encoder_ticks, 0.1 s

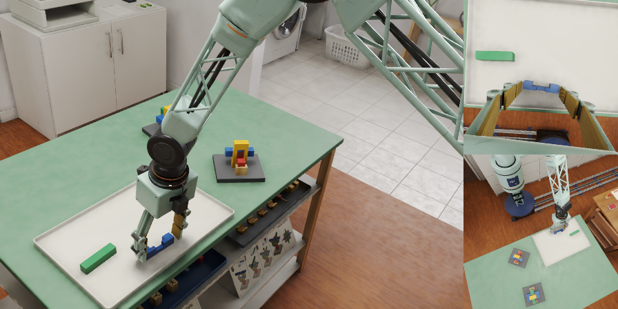R joints -15 51 104 -8 18 -154, 823 205 39, 13 -1 -99, -5 -100 0, 107. Torso joints 164. Camera 215 751 890, 49 -66 -57, -76 -64 9
1872,2634,3226,1955,2251,295,107,164

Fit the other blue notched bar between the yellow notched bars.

1872,2641,3231,1948,2232,303,107,164
